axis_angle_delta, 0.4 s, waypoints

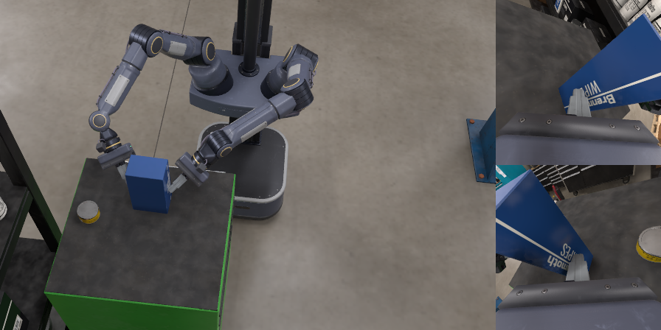R 666 -347 98, 63 51 -59, 37 -86 -34, 0. L 671 -202 97, 50 -65 -57, -43 -76 49, 0. Camera 1619 52 1693, -56 -1 -83, -9 99 6

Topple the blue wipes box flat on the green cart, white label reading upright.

right position: -3.8 4.1 0.2; rotation: 0.60 0.07 0.80 1.7; gripper: 0.1
left position: -4.1 2.1 0.2; rotation: -0.71 -0.04 -0.70 0.9
